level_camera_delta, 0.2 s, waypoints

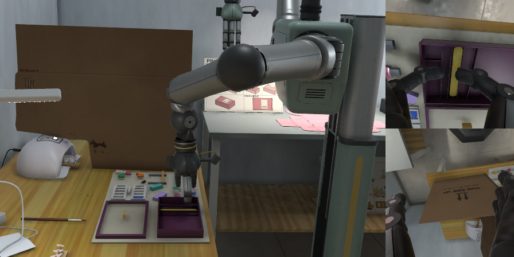R 143 132 1673, 0 100 0, -2 0 -100, 126, tips 0 -75 145, 23 74 147, 0 74 147, -23 74 147. L 2 527 1151, 6 100 -3, 5 -3 -100, 13, tips 0 16 129, 23 -98 133, 0 -14 131, -23 -102 130. Base. Camera 565, 1 27 96, 100 -3 0

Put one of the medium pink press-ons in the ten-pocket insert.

R500500501500500500500 L490502535499500500499t500499500i500496496m500500500r500500501 B500500500
